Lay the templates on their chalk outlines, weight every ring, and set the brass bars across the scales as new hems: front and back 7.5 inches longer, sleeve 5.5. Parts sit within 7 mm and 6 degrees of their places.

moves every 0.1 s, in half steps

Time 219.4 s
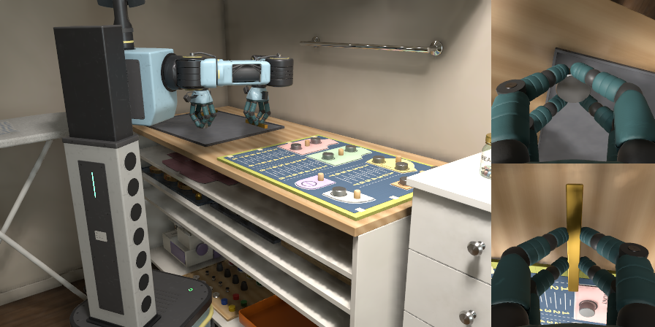C517 R504604710489599493581513558007t519489630i519513631m481512630r481489630e520548638 L452604708499600501421499562001t521505627i519488629m481486630r481514631e381562733

R533496485 L522498458
R514496493
hold
L499498498
hold
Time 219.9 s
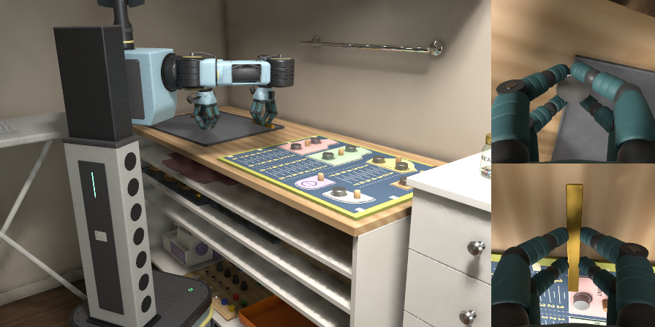C517 R509604708490599494581512557007t519489630i519513631m481512630r481489630e520547635 L455604703500600500423500564001t521505627i519488629m481486630r481514631e385562730

hold
hold
hold
R493496500 L494498502
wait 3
R497498499
Rt500525486i500461470
hold
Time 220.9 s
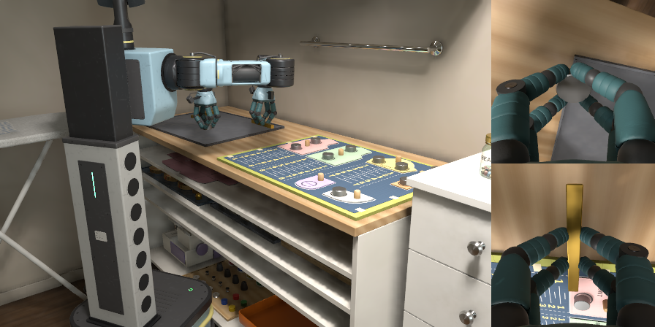C517 R508604709490599494581512557007t519489630i519513631m481512630r481489630e520548636 L455604703500600500423500564001t521505627i519488629m481486630r481514631e384562730

B498497500
B495492500
L498498497 B491485500
B487478499
B484471499
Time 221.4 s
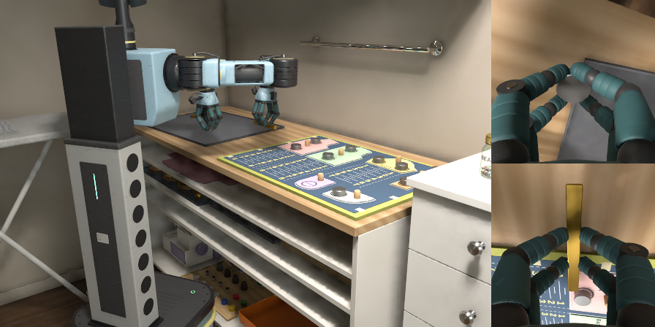C517 R512604703491599493581511557007t519489630i519513631m481512630r481489630e524547630 L458604698500600500423500564001t521505627i519488629m481486630r481514631e388562725

B480465499
B477460499
B474456498
B471451498
B468446498
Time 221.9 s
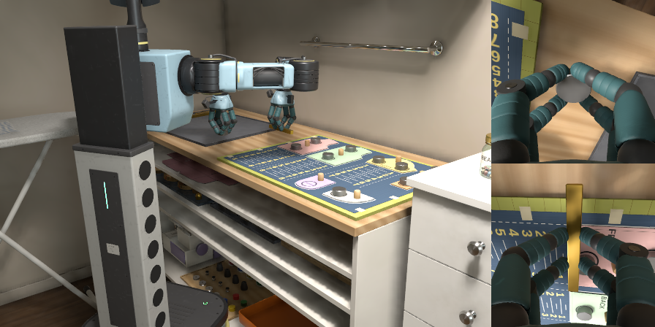C517 R526604682490599494582512557007t519489630i519513631m481512630r481489630e538547609 L473604677500600500424500565001t521505627i519488629m481486630r481514631e403562704

B467443498
B465440498
B464438498
B463436498
B463436498
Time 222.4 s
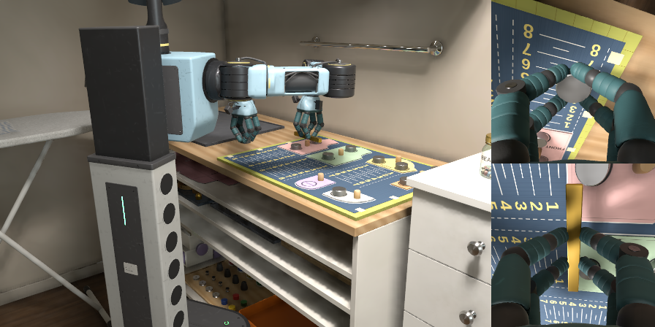C517 R548604651490599494582512556007t519489630i519513631m481512630r481489630e559548578 L494604646500600500424500565001t521505627i519488629m481486630r481514631e424562674

B462436498
B462436498
B463438498
Rt500524487m500462472 B465440498
B467443498
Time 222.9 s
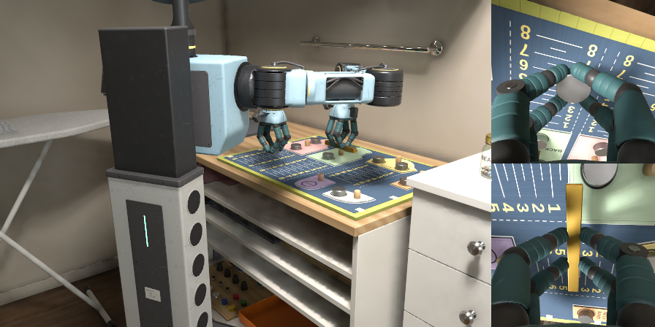C517 R569604618490599494582512556007t519489630i519512631m481512630r481489630e580548545 L516604613500600500425500566001t521505627i519488629m481486630r481514631e446562642

B469445498
B471450498
B473454498
B476459499
B479465499
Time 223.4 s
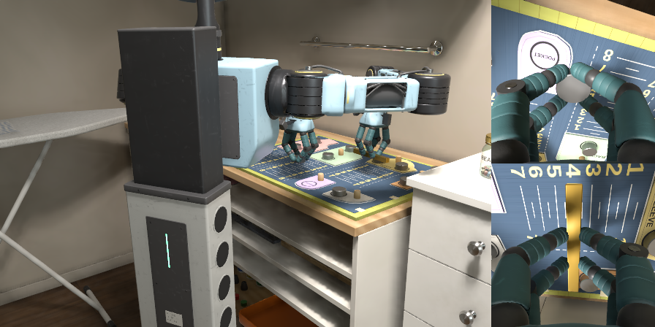C517 R586604592490599494583512555007t519489630i519512631m481512630r481489630e596548519 L533604588500600500425500566001t521505627i519488629m481486630r481514631e463562618

B483471499
B487477499
B491484500
B494491500
hold
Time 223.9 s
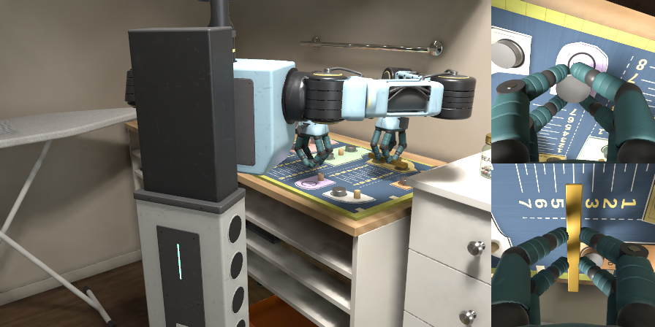C517 R593604581490599494583512555007t519489630i519512631m481512630r481489630e603548509 L540604577500600500425500566001t521505627i519488629m481486630r481514631e470562607

hold
hold
hold
hold
hold
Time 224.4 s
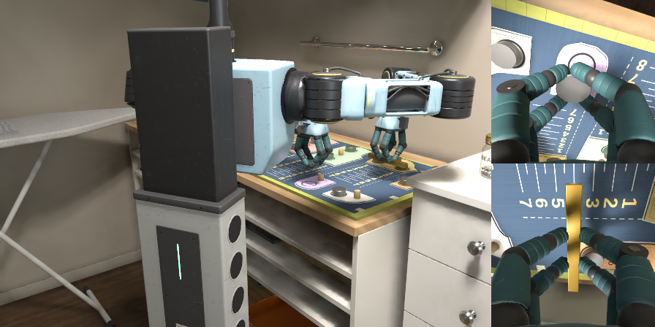C517 R593604581490599494583512555007t519489630i519512631m481512630r481489630e603548508 L539604577500600500425500566001t521505627i519488629m481486630r481514631e470562607

hold
hold
L493504505
L491512511500498500500
L487528516
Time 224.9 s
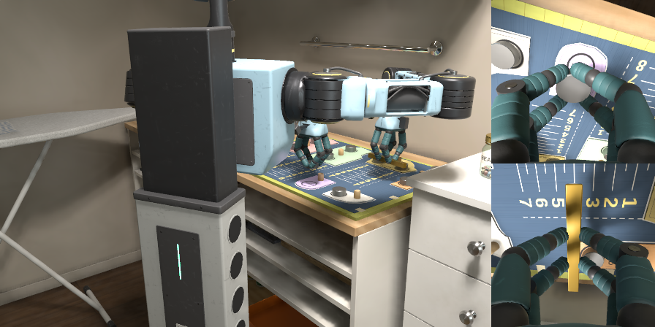C517 R593604581490599494583512555007t519489630i519512631m481512630r481489630e603548508 L539605578500600500425500566001t521505627i519488629m481486630r481514631e469562607

L487540516
Ri500461469 L488552511
L492556506
L496546501
L497532499m500536475r500462473
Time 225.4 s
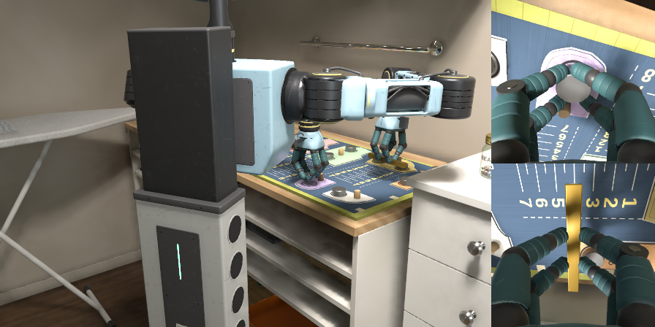C517 R593604581490599494583512555007t519489630i519512631m481512630r481489630e603548508 L537616580500600500425500566001t521505627i519488629m481486630r481514631e466567608

L499516498t498490494i500525485m500527484r500471483
Lt498505501i500505497m500507496r500491496
Lt498517504i500490501m500492501r500508500
Lt498519504i500487502m500489501r500509500
Lt498519503i500485502m500488501r500509500
